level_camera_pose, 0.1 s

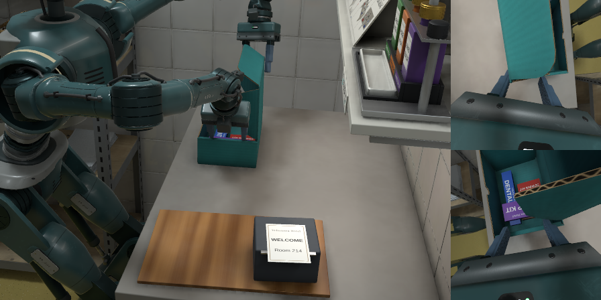R 22 664 1316, 7 84 54, 99 0 -13, 69. L 99 570 1532, -3 91 -41, -88 17 44, 55. Base. Camera 1555, 1 48 88, 100 -2 0
R506666579507584554599500487069 L525642633497591459412517544055 B500500500

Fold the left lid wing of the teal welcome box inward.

R505670579506585553599502487070 L521641633496591459412517544055
